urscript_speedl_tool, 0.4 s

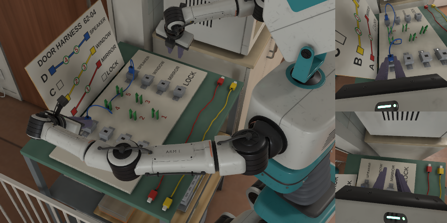R 29 1022 1202, 4 91 42, 87 17 -45, 32. L -285 1079 900, 33 69 65, 89 0 -45, 19. Base. Camera 1144, 0 75 66, 100 0 0

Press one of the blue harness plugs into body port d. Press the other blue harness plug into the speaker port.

speedl(in_tool([0.000, 0.000, 0.000, 0.00, 0.00, 0.00]), a=5) # right
rq_move(192) # right
speedl(in_tool([-0.019, 0.000, 0.019, 0.00, 0.00, 0.00]), a=5) # left
rq_move(254) # left
set_base([0.000, 0.000, 0.000])
